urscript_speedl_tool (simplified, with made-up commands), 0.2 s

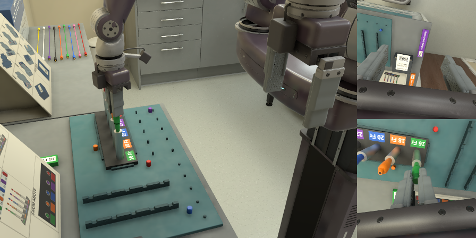R -157 463 771, 0 100 1, 59 0 -80, 13. L 165 238 430, 0 100 -1, 30 -1 -95, 94. Base. Camera 644, 1 54 84, 100 -1 0

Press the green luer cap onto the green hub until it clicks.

right: speedl(in_tool([0.004, 0.000, -0.009, 0.00, 0.00, 0.00]), a=5)
right: rq_move(255)
left: speedl(in_tool([0.004, 0.000, -0.001, 0.00, 0.00, 0.00]), a=5)
left: rq_move(0)
set_base([0.000, 0.000, 0.00])
